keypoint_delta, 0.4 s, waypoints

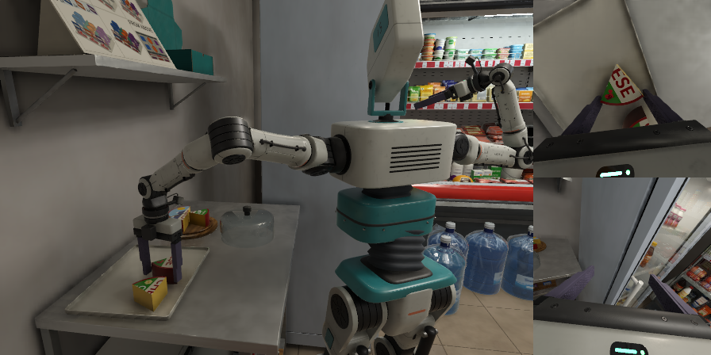R 633 32 1307, -58 36 73, 72 -19 67, 128. L -301 491 813, 0 100 0, 93 0 -36, 95. Base. Camera 525, 0 25 97, 100 1 0

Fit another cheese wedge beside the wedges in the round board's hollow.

R500500500 L500499500494501502506501497 B500500500
